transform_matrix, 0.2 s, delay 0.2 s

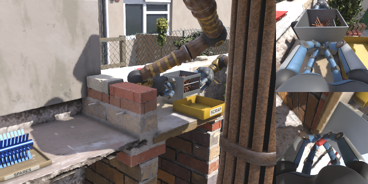R 681 -297 42, 11 83 -55, 21 52 83, 21, tips 0 -20 178, 20 -1 178, -2 21 178, -21 0 179. L 584 -76 90, 24 -90 -35, -63 -42 65, 24, tips 0 22 179, 21 0 179, 3 -22 179, -21 0 179. Base. Camera -693 857 488, 84 -48 -25, -50 -87 -1
right matrix: -0.971 0.213 0.109 0.681 0.208 0.522 0.827 -0.297 0.119 0.826 -0.551 0.042; gripper: 0.021; thumb: 0.000 -0.020 0.178; index: 0.020 -0.001 0.178; middle: -0.002 0.021 0.178; ring: -0.021 0.000 0.179
left matrix: 0.740 -0.628 0.240 0.584 -0.065 -0.422 -0.904 -0.076 0.669 0.654 -0.353 0.090; gripper: 0.024; thumb: 0.000 0.022 0.179; index: 0.021 0.000 0.179; middle: 0.003 -0.022 0.179; ring: -0.021 0.000 0.179
base: 0.000 0.000 0.000

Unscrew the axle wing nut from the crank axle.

right matrix: -0.976 0.145 0.163 0.686 0.215 0.511 0.832 -0.298 0.038 0.847 -0.530 0.045; gripper: 0.006; thumb: 0.000 -0.014 0.176; index: 0.011 0.000 0.174; middle: -0.001 0.012 0.174; ring: -0.012 -0.001 0.174
left matrix: 0.743 -0.625 0.239 0.584 -0.063 -0.421 -0.905 -0.077 0.666 0.658 -0.352 0.089; gripper: 0.020; thumb: 0.000 0.020 0.179; middle: -0.004 -0.020 0.179
